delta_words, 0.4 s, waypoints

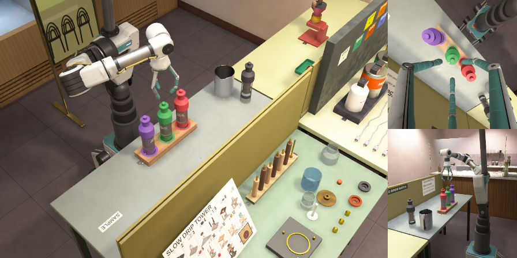R -148 1214 1357, 0 100 0, 46 0 89, 59, tips 0 -36 200, 31 18 200, -31 18 200. Base. Camera 1546, -1 73 68, 100 1 0

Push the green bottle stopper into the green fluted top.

done
